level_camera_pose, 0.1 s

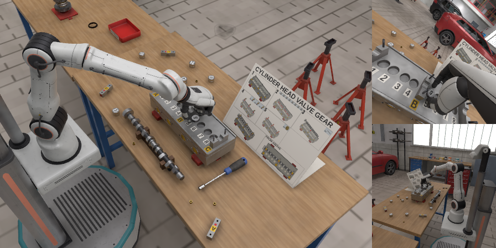R 34 1052 950, 0 100 0, 81 0 59, 18, tips 21 38 176, 22 95 178, 9 61 97, -14 58 85, -31 57 77. Base. Camera 1178, 0 76 65, 100 0 0
R508763488500600500581500559018t500500500i500500500m500500500r500500500l500500500 B500500500

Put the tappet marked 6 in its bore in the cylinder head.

R509756488500600500581500558029t500493500i500506500m499502505r500500503l501499506
